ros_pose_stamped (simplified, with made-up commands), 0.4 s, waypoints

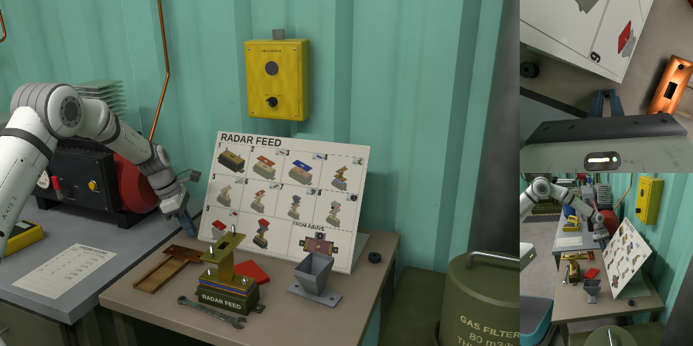R 672 236 16, 24 -24 -94, -72 -69 -1, 12. Camera 68 -677 612, 64 67 -38, 71 -71 -5
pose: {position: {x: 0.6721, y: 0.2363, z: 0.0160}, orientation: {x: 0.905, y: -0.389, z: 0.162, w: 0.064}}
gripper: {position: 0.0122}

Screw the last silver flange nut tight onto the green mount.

pose: {position: {x: 0.6430, y: 0.1926, z: 0.0550}, orientation: {x: 0.904, y: -0.390, z: 0.162, w: 0.062}}
gripper: {position: 0.0000}
